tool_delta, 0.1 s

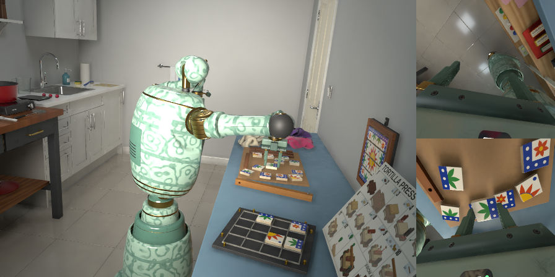R 330 499 1453, 0 100 1, 97 0 -24, 49. L -45 403 1936, 0 100 0, 44 0 -90, 110. Base. Camera 569, 2 26 96, 100 -7 0

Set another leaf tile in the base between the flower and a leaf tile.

R448511500500500502490 L500500500500500500500 B500500500
